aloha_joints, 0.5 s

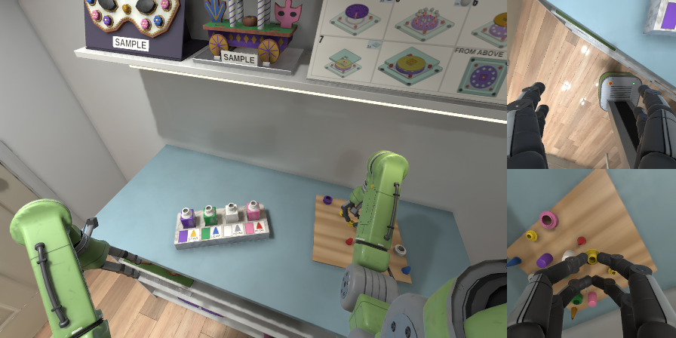R joints 32 2 46 71 106 164 42, 458 -430 122, 1 -1 -100, 85 53 0, 11, tips 18 -12 146, 18 15 146, -18 6 143, -18 -6 144. L joints 23 -37 91 64 72 -162 139, 396 333 166, 0 0 -100, 0 -100 0, 126, tips 18 74 147, 18 -74 147, -18 -74 147, -18 74 147. Torso joints 797. Base. Head -10 45. Camera 113 -14 776, 70 -12 -71, -17 -99 0
[0.407, -0.651, 1.587, 1.117, 1.265, -2.830, 2.428, 1.00, 0.018, 0.074, 0.147, 0.018, -0.074, 0.147, -0.018, -0.074, 0.147, -0.018, 0.074, 0.147, 0.552, 0.034, 0.798, 1.243, 1.846, 2.859, 0.739, 0.09, 0.018, -0.012, 0.146, 0.018, 0.015, 0.146, -0.018, 0.006, 0.143, -0.018, -0.006, 0.144, 0.797, 0.000, 0.000, 0.000, -0.173, 0.784]

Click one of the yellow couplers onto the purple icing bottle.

[0.408, -0.651, 1.587, 1.117, 1.265, -2.829, 2.428, 1.00, 0.018, 0.074, 0.147, 0.018, -0.074, 0.147, -0.018, -0.074, 0.147, -0.018, 0.074, 0.147, 0.267, -0.129, 1.073, 1.128, 1.829, 2.883, 0.956, 0.00, 0.018, -0.003, 0.143, 0.018, 0.002, 0.141, -0.018, 0.000, 0.141, -0.018, 0.000, 0.141, 0.797, 0.000, 0.000, 0.000, -0.173, 0.784]
